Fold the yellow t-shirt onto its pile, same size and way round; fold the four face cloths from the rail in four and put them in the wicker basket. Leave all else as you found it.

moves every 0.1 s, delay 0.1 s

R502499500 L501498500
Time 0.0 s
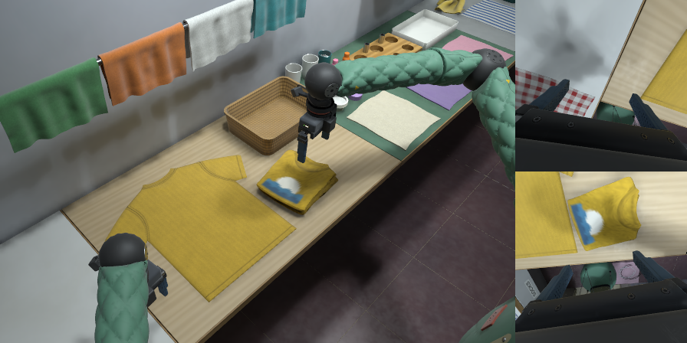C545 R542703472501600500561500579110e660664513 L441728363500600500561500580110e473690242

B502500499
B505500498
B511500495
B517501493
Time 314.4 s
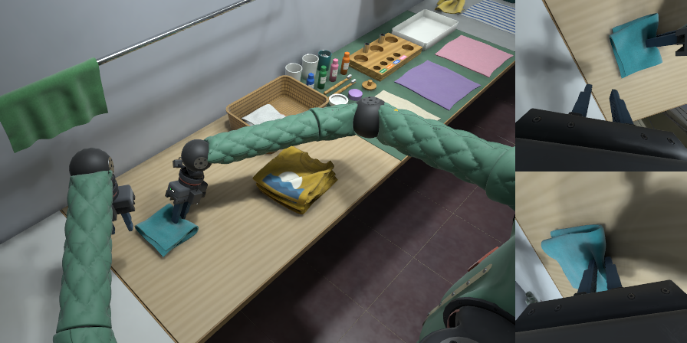C545 R446753447469590469563544564011e586693496 L420720414509600501598491519033e448689293

R501501499500500500495
R501501499500500500495
R501500499500500500495
hold
hold
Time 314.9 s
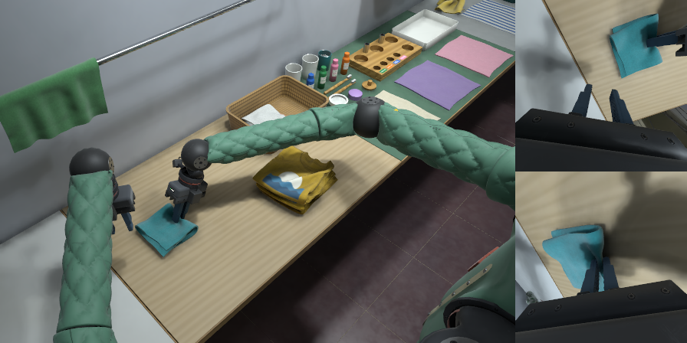C545 R446753447469590469563544564009e586693496 L420720414509600501598491519033e448689293

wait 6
R502499500499500501500
R503495501
R505489504497500503500
R507483508496500504500
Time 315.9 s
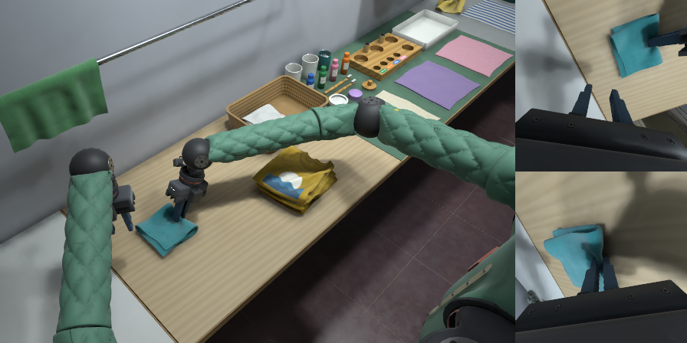C545 R446751447469589468563545564009e586693497 L420720414509600501598491519033e448689293

R510479512495500505500
R511477514495500506500
R512479518495500506500
R512482519495499505500e515504508
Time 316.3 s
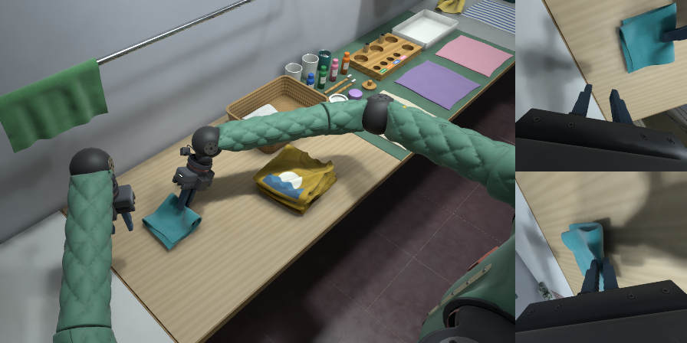C545 R450744452462585462559553560009e594694501 L420720414508600501598491519033e448689293

R512484521496500504500e513504507
R512485521496500504500e513506506 Le500500506
R513487523496500504500
R513488522496500503500
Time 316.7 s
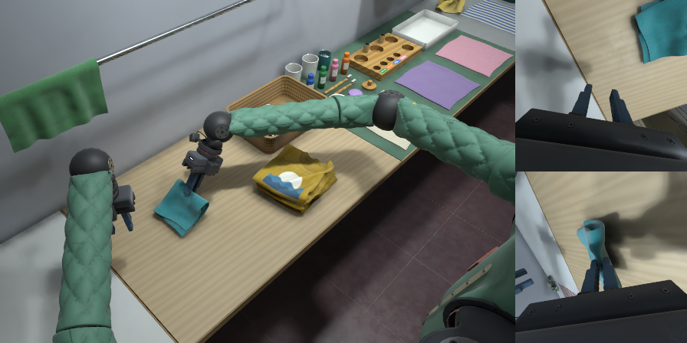C545 R454738461458580458556560557009e602695506 L420720414509600502598491519033e448689292

R513489523496500503500
R513490524497500503500
R513491525498500503500
R512491524498500502500
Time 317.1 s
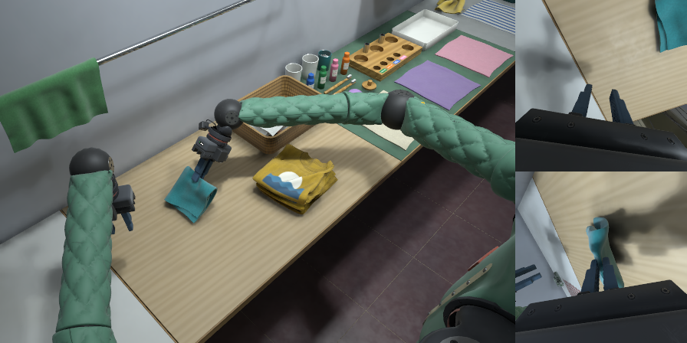C545 R459734471455577454553564555009e610696510 L420720414509600501598491519033e448689292

R512492524498500502500e506504502
R512493525498500502500e506503502
R513493526498500502500e507503502
R512493525498500502500e505504501
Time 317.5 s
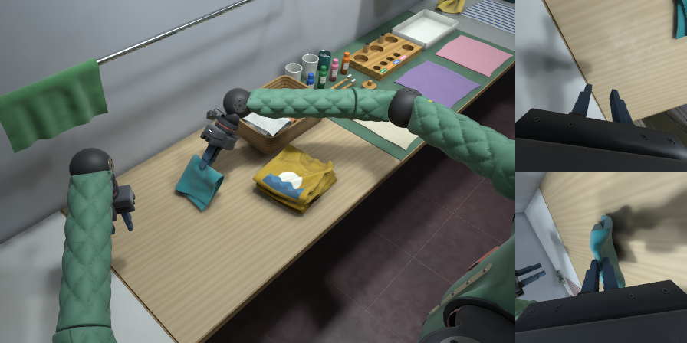C545 R464732482453574452552567553009e616697512 L420720414509600501598491519033e448689292

R512493525498500502500
R512493525
R513492525499500501500
R513491524499500501500
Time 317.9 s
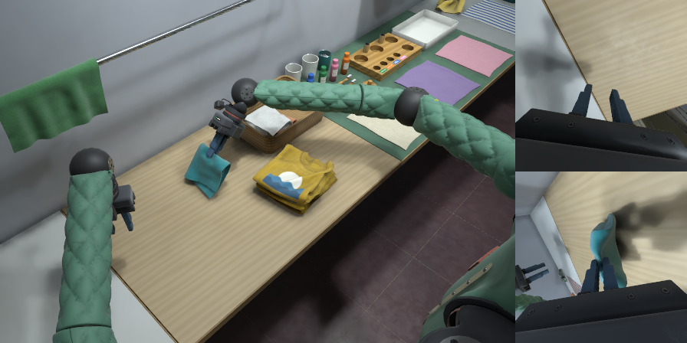C545 R468729492452572451551569552009e621697514 L420720414509600501598491519033e448689292

R514491525499500501500
R513491524e502498501
R513490524499500501500
R513490524
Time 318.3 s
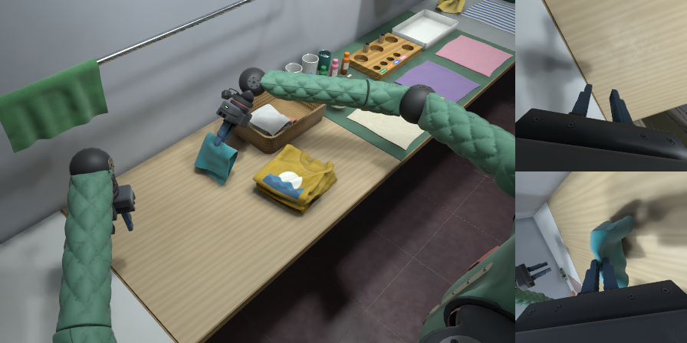C545 R473726502451572450550570551009e626696516 L420720414509600501598491519033e448688292

R514491524
R514492524
R516493523
R516493523499500501500e503499501
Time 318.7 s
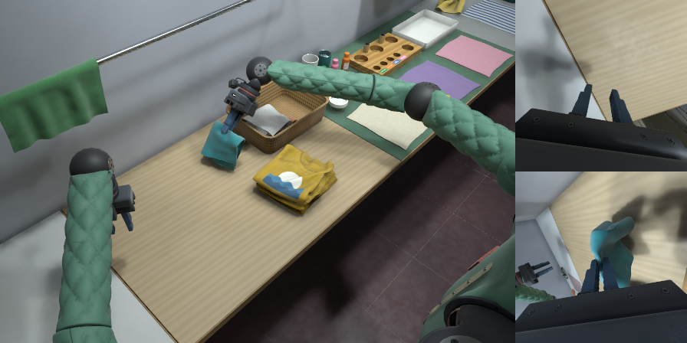C545 R478723512451571450550570551009e630695518 L420720414509600501598491519033e448688292

R518494523
R518495522
R518496522499500501500
R518496522
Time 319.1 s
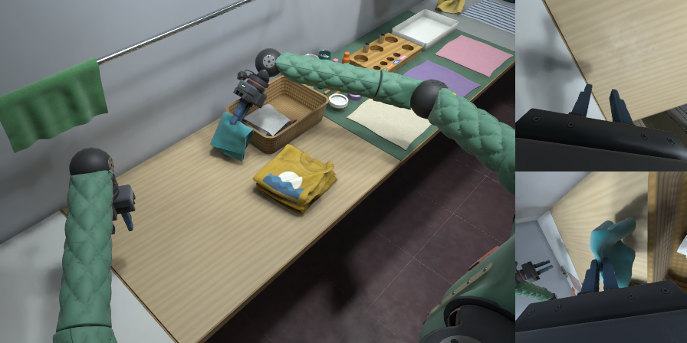C545 R485722522450571449549571550009e635693519 L420720414509600501598491519033e448689292

R518498521
R518497522500500501500
R519499522e502499501
R519501522499500501500
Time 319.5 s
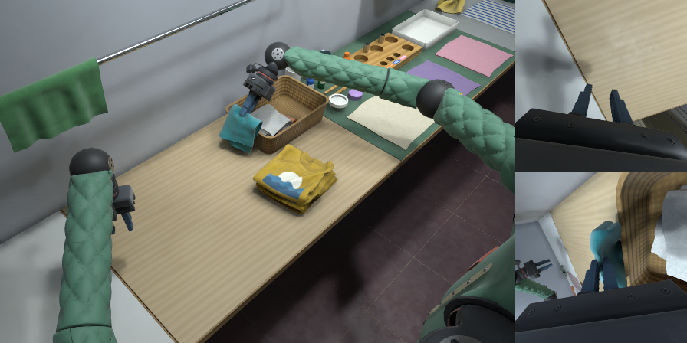C545 R492721531450570449549572550009e640694520 L420720414509600501598491519033e448689292

R519504522
R518507520
R516508518500500500500
R514508514
